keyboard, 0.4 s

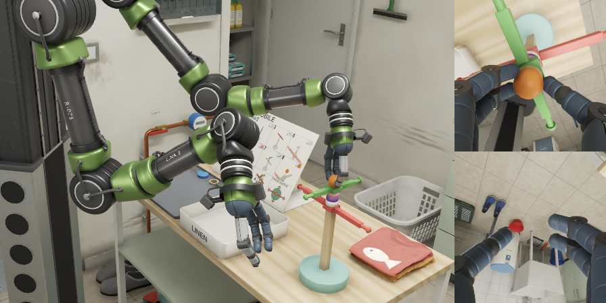R 79 587 873, 33 92 -19, 32 9 94, 38, tips 0 -28 145, 12 27 147, -12 27 146. L 311 640 1304, 0 100 2, 13 2 -99, 24, tips 0 21 145, 12 -19 146, -12 -21 147. Base. Camera 964, 1 40 92, 100 -3 0

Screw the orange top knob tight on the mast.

R> x1 L> a1 r1 e37 x15 thumb 0 2 1 middle 0 -2 0
